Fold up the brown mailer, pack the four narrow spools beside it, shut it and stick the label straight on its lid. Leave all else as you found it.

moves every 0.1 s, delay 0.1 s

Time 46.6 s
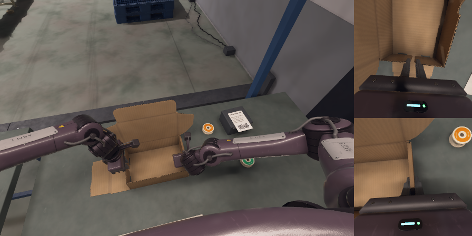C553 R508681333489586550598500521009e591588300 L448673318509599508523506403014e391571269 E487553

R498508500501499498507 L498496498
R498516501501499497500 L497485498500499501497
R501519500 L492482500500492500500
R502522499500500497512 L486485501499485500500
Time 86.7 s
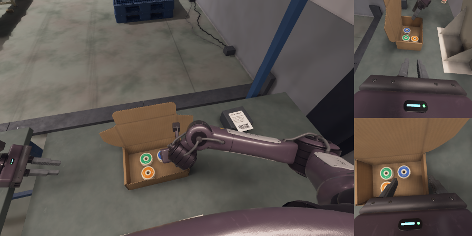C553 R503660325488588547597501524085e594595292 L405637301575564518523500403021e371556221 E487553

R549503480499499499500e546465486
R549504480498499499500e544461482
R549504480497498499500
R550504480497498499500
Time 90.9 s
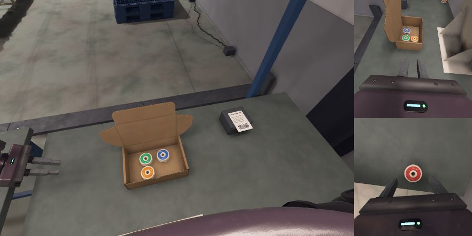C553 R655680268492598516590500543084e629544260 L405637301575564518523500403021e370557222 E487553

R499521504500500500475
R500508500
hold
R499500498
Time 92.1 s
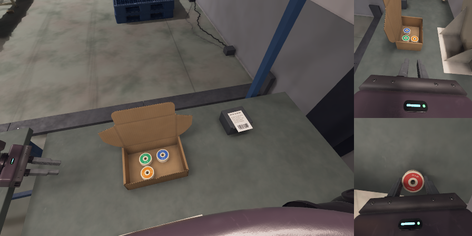C553 R652678271493598516590500543057e628536258 L404637301574564518523500403021e370557222 E487553

R461484529500501500500
R459489529500502500500
R457492524500502500500e499492493
R454493519500502501500
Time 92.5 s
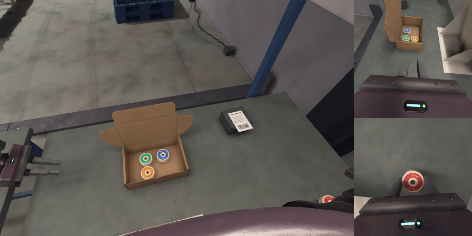C553 R635671284493598516591500541057e627529255 L405637301575564518523500403021e370556222 E487553

R452493516500502501500
R451494512500503500500
R450495511
R450496510500502500500
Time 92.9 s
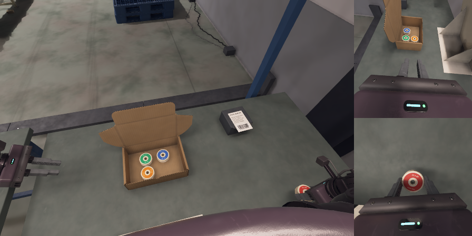C553 R613669291494598516593500538057e627530254 L405637301575564518523500403021e370557222 E487553

R450496509500502500500
R450496509500502501500
R451495509500503501500
R450495510500503500500
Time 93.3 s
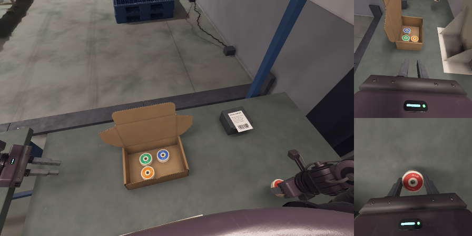C553 R591667295494598516594500535057e628536258 L405637301575564518523500403021e371557222 E487553

R450495509500502500500
R450496509500502500500
R450496509500502500500
R450495510500502500500
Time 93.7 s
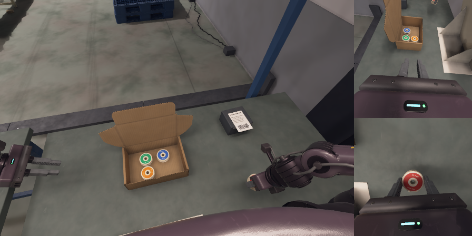C553 R569665300494598517595500531057e628551266 L405637301575564518523500403021e371557222 E487553

R450495510500502500500
R451496509500503500500
R451496509500503500500e470546539
R451495509500502500500
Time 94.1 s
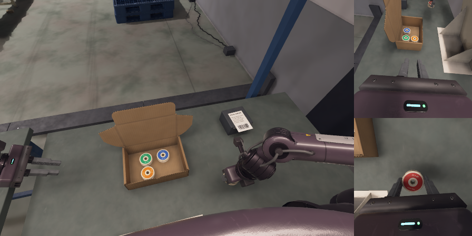C553 R547663304495598517596500527057e619571281 L405637301575564518523500403021e371557221 E487553

R451495510500502500500
R450496509500503500500e450530541
R450495509e446515544
R451495509500501500500e444500544
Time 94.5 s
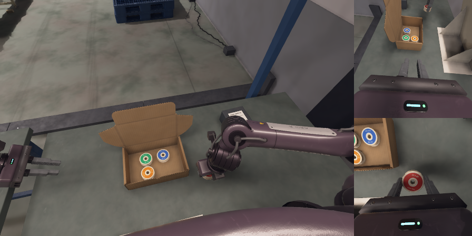C553 R525661309495598517597501524057e598583298 L405637301575564518523500403021e371556221 E487553

R451496509e444492540
R452497509e445495530
R453502509500500500500
R456510509
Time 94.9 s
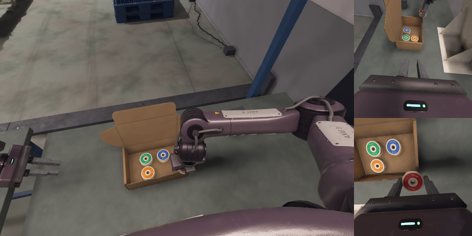C553 R503660313496598517597500524057e575581312 L405637301575564518523500403021e371556221 E487553

R466524509
R478538508
R490546507
R498547505e494513492
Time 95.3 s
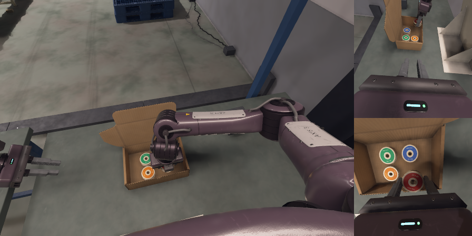C553 R490672317497599517597499523057e564588310 L405637301575564518523500403021e372556221 E487553

R501537502
R502523500500500501513
R502511499
hold
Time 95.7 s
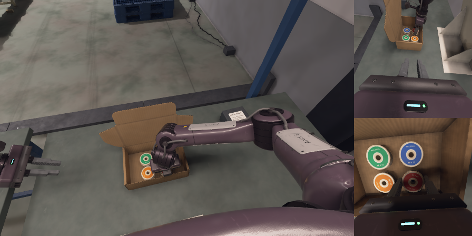C553 R489687318496599517597500523057e563591308 L405637301575564518523500403021e371556221 E487553

hold
hold
hold
hold
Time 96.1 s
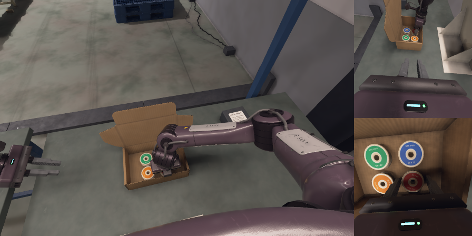C553 R489687318496599517597500523070e563591308 L405637301575564518523500403021e371556221 E487553

hold
hold
hold
R502499499
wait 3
R502485498 L515491512501500496519
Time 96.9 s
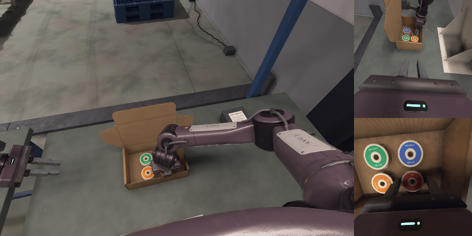C553 R489687318496599517597500523070e563591308 L405637301575564518523500403021e371556221 E487553

R502471496 L529483526502500493500
R502466497 L534480531502500492500
R503467497501499500500e502489507 L534479531502500491500
R505468500502494503500e513485507 L533479531502500491500
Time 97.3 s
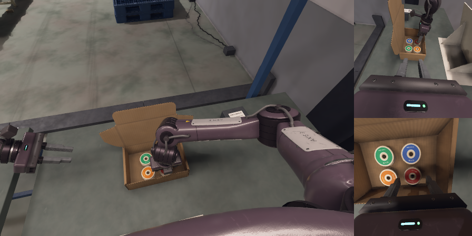C553 R490673317495598517597500524070e566588310 L418629314582554519523500403040e372559228 E487553

R507470504504488506500 L533480530502499491500
R513473508505485508500 L534479530502499491500
R518477511505485509500 L534479530503500491500
R522482515505484509500 L533480531503500492500
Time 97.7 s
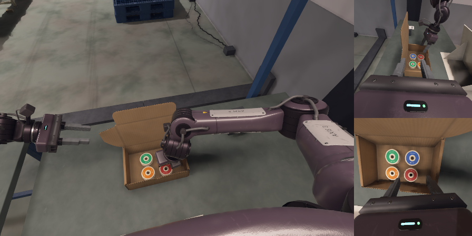C553 R495662320481596521590508543070e582580310 L432620327589542521523500403040e374564237 E487553

R524486517506484510500 L531481528502500492500
R525489518506484510500 L519488517
R526492518505484509500 L506496504501499498500
R526493519506484509500 L500498499
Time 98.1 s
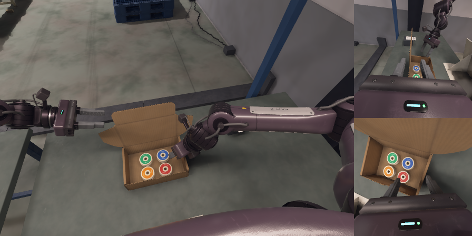C553 R505657328462590522575516565070e603572299 L440615335591534522523500403040e376567243 E487553

R525493519506484509500
R525493519506484509500
R524492520506484510500
R522492522506484510500
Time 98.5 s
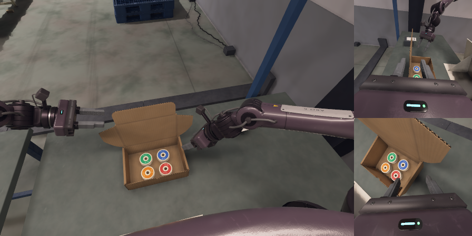C553 R516654338445582518554518582070e614566290 L440615336591534522523500403040e376568243 E487553

R520492524506484509500
R517491525506484509500e498495505
R514491527505484509500
R511491529505484509500
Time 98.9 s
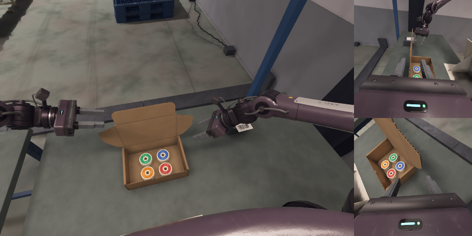C553 R524650349431572509530516594070e614564290 L440615336591534522523500403040e376568243 E487553

R507491530505484509500
R503491532506484509500
R499491532506484509500
R495491531505484509500
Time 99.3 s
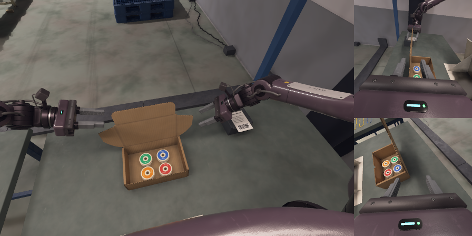C553 R525647363421561496504511599070e605566300 L440615335591534522523500403040e376567243 E487553

R489492529505484509500
R477495515506485508500
R469497500506486508500
R478499494504491505500
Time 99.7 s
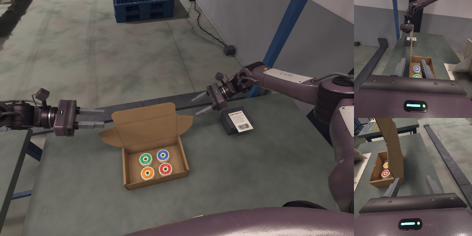C553 R516645370416551481479501598070e587567311 L440615335591534522523500403040e376567242 E487553

hold
hold
hold
R499500494 L521507505
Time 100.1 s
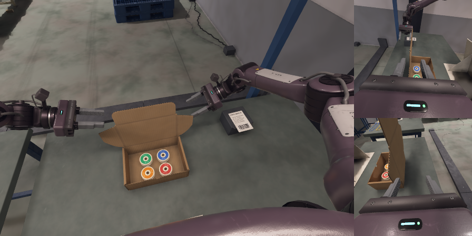C553 R515644370416550480476500597070e586568313 L440615335591534522523500403040e376567242 E487553

R496501490 L539514510500500500482
R497501489 L547516511
R497500489 L544513509
R499499492 L527508504
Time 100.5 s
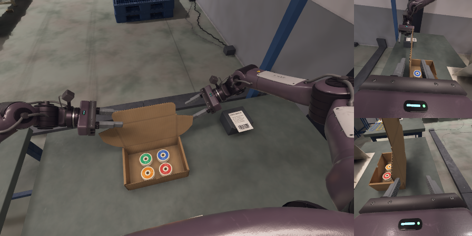C553 R513645366416550480477500597070e589568310 L458622340592534522523500403026e381574249 E487553

L509502500
hold
L498499498500500500478
hold
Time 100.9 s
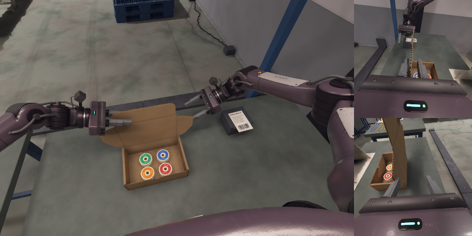C553 R513645366416550480477500597070e590568310 L460622340591534522523500403008e382575250 E487553

hold
hold
R500499498
R501499493
R502500487
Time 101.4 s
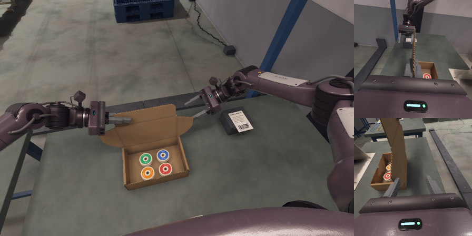C553 R513645365416550480477500597070e591568310 L460622340591534522523500403002e381575250 E487553

R501500480
R498499475
R493499473
R487499473
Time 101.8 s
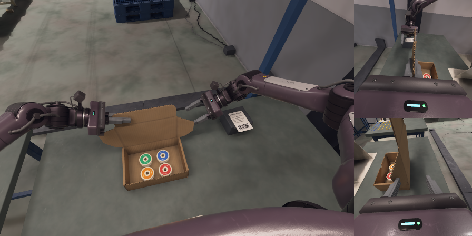C553 R513645357416550480477500597069e598569305 L460622340592534520522499402002e381575251 E487553

R481499476e505502495
R477499481e499502500
R474499486
R472499491
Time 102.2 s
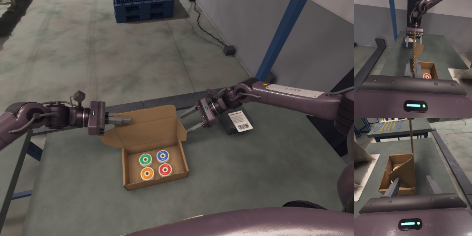C553 R505645348416550480477500597070e600570303 L460622340592534521522499403002e381575251 E487553

R471499496
R472499500
R483499501
hold
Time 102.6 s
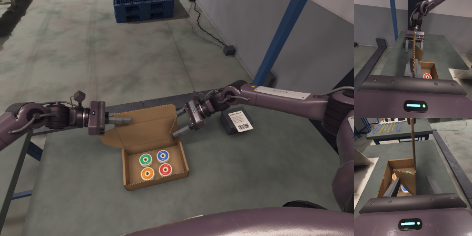C553 R493645347416550479476500597070e595572306 L460622340591534522523500403002e382575250 E487553

hold
R501499499500501500460
R500499499500501500460
R500499499500500500460
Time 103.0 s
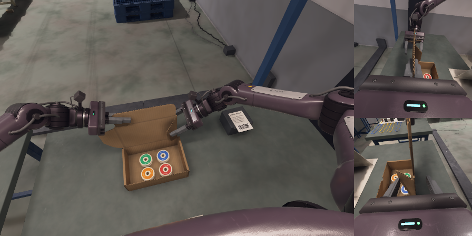C553 R493645347416550480477500597070e595572306 L460622340591534522523500403002e381575250 E487553

R500499499500500500460
R500499500500500500460
R501499500500500500463
hold
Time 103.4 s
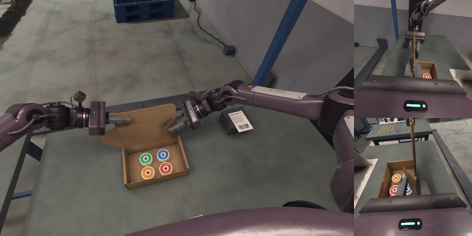C553 R492645347416550480476500597016e595572306 L460622341591534523524500403002e381575250 E487553

hold
L500500499500500500514
hold
hold
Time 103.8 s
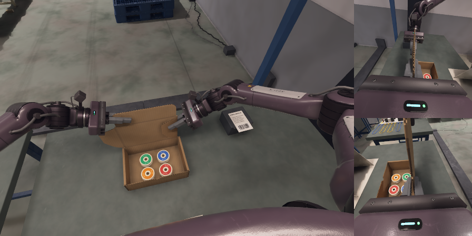C553 R492645347416550479476500597007e594572306 L460622340592534521523500403002e382575251 E487553

hold
L500499499
hold
L498498498500499500540
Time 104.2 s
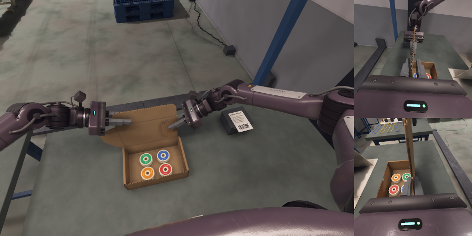C553 R493645347416550479476500597007e594572306 L460622340592534521523499403016e382575251 E487553

L483493495500499500540
L467488491500500500540
L460485489
L461486492
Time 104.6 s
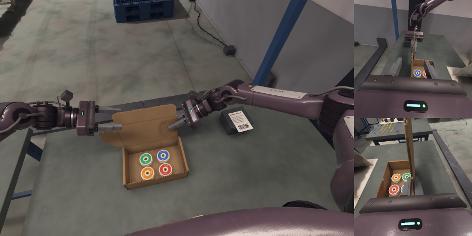C553 R493645347416550479476500597007e595572306 L448618337591534522524499403070e378571245 E487553

L466496509
R500500499 L472508527
L476518532
L478526526
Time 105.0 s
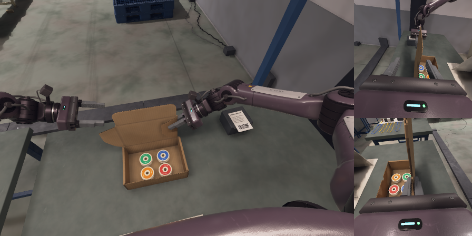C553 R492645347416550479476500597007e594572306 L434621346592534522523499403070e382568256 E487553

L483534512
L488541498501500501500
L492544489
L496541485
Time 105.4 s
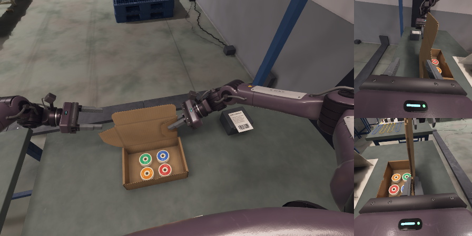C553 R492645347416550479476500597007e595572306 L428638348592534521523500403070e389572264 E487553

L501525485
L504508485
L509501481
L514500478
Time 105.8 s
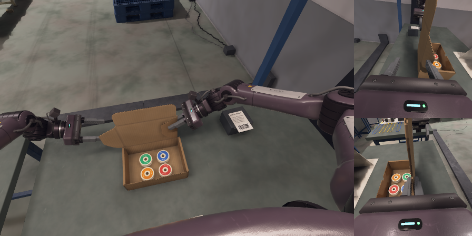C553 R493645347416550479475500597007e594572306 L429645341591534522523500403070e387576259 E487553

L519499479
L523499482
L527498488e495504487
L529499493
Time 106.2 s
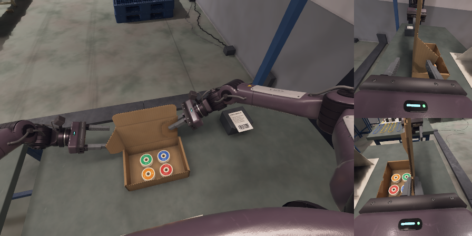C553 R493645347416550478475500597007e594572307 L438645334591535522523500403070e383578250 E487553

L529499499
L528499503
L528499509
L525499513
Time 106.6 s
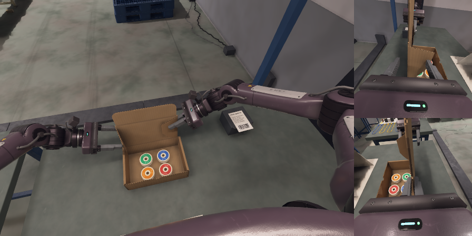C553 R493645347416550479476500597007e595572306 L450645336591534521523500403071e384581251 E487553

L515499509
hold
hold
L500499498500500500460
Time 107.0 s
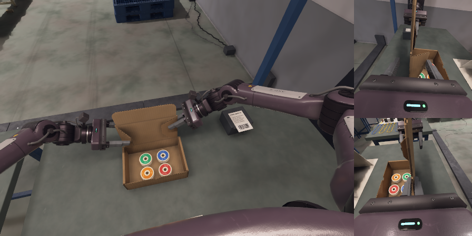C553 R493645347416550480477500597007e595572306 L454645338591534521523500403070e386582253 E487553

L500499499500500500460
L501499500500500500460
hold
L500499499500499500460
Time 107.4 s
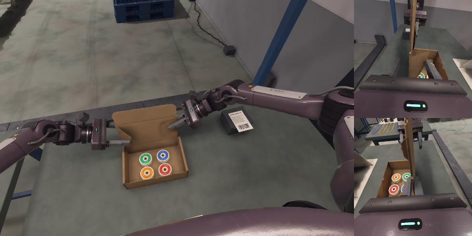C553 R492645347416550480477500597007e595572306 L454645338592534521522500403052e386582253 E487553

L500499499500499500460
L500499499500500500462
hold
hold
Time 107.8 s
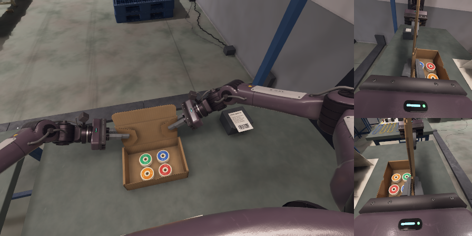C553 R493645347416550479475500597007e594572306 L454645338592534521522500402008e386582253 E487553

hold
hold
hold
R500500500501502500523
hold
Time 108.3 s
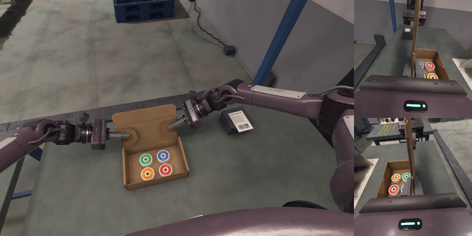C553 R493645347416550479476500597007e594572306 L454645338592534520521500402008e386582254 E487553

hold
R500500500500501500500
hold
hold
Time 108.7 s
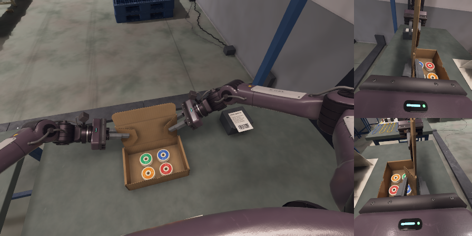C553 R493645347416550479476500597030e594572306 L454645338591534521523499403007e386582253 E487553

R507495496500501500514
R521490492
R531484495
R533478503
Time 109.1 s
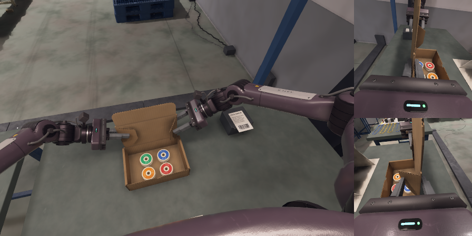C553 R500641346416550480477500597044e601569302 L454645338592534521523500403007e386582253 E487553

R524476512501499499500
R509479519501499497500
R498482522501500496500
R495482523501500496500
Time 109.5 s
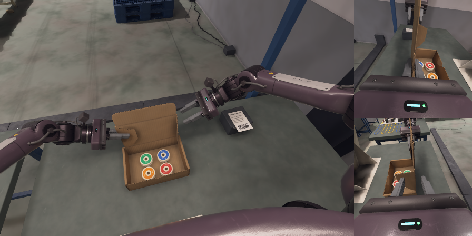C553 R506632354418553481477500597044e601564304 L454645338592534521523499403007e386582253 E487553

R493479525501500494500e479483519
R488474529502500490500
R476474521503500489511
R461480502502500492500
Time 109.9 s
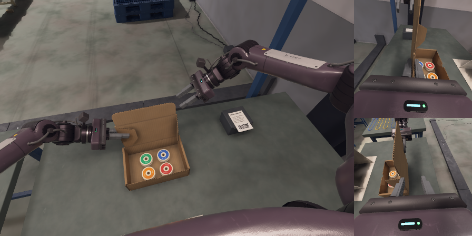C553 R500622365425564482477500597044e591556312 L454645338592534521523500403007e386582253 E487553

R451486487501500494500
R449489482501500495500
R449491481502500496500
R450494480502500496500
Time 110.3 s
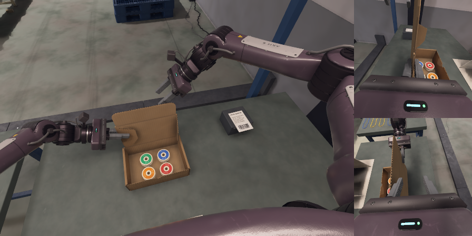C553 R478617359430570483477500597055e581555317 L454645338591534521523500403007e386582253 E487553

R450496479501500496500e464497511
R450498479501500496500e461495509
R464499476501500497500e473500506
R488501470e498505500
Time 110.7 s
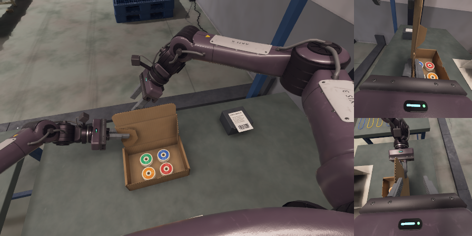C553 R458616350435574484476500597055e568554320 L454645338592534521522500403007e386582253 E487553

R505506468
R510513471500500500500
R507520475
R504525482
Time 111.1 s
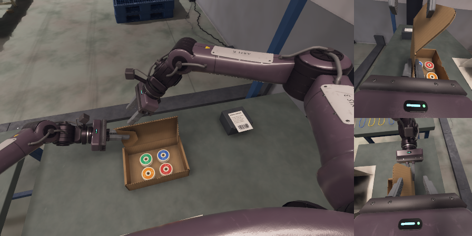C553 R459621339435574485477499597054e573558319 L454645338592535520521501402007e386582253 E487553

R502526487
R501523492
R501518495
R502516498
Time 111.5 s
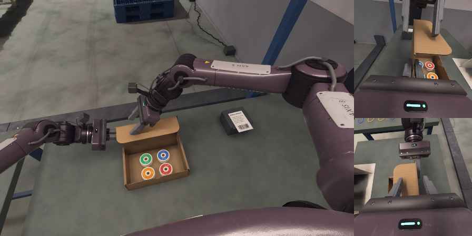C553 R460630336435574485477500597055e573562318 L454645338592534521522500402007e386582253 E487553

R502513499
hold
hold
hold
